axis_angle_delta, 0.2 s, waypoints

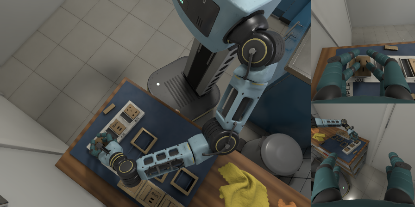R 359 -299 409, 52 70 -49, 82 -57 5, 112, tips 19 -66 131, 19 66 131, -19 66 131, -19 -66 131. L 587 156 102, 25 -75 -61, -95 -32 0, 13, tips 19 15 131, 19 -15 131, -19 -15 131, -19 15 131. Base. Camera 463 343 987, -15 -23 -96, -86 51 2

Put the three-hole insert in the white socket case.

right position: 0.0 0.1 0.0
left position: 0.0 -0.1 -1.6; rotation: 0.16 0.61 -0.77 0.7; gripper: 1.4; thumb: 0.0 -0.1 -0.1; index: 0.0 0.0 0.0; middle: 0.0 -0.1 0.0; ring: 0.0 0.1 0.0
base: 0.0 0.0 0.0
